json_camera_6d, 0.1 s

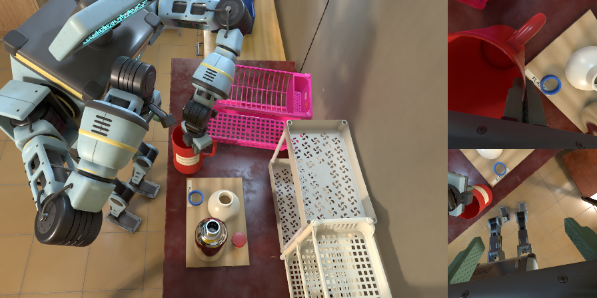R -198 -36 854, -9 52 85, -38 77 -51, 110. L -98 1 1198, -9 51 86, 59 72 -37, 4. Base. Camera 1211, 9 -52 -85
{"right": {"position": [-0.198, -0.036, 0.854], "rotation": [0.922, 0.367, -0.126, -0.377, 0.774, -0.508], "gripper": 0.110}, "left": {"position": [-0.098, 0.001, 1.198], "rotation": [0.799, -0.478, 0.364, 0.595, 0.716, -0.366], "gripper": 0.004}, "base": [0.000, 0.000, 0.000]}

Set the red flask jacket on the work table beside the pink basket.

{"right": {"position": [-0.199, -0.036, 0.854], "rotation": [0.922, 0.366, -0.126, -0.377, 0.774, -0.508], "gripper": 0.110}, "left": {"position": [-0.099, 0.005, 1.204], "rotation": [0.799, -0.479, 0.363, 0.595, 0.717, -0.364], "gripper": 0.000}, "base": [0.000, 0.000, 0.000]}
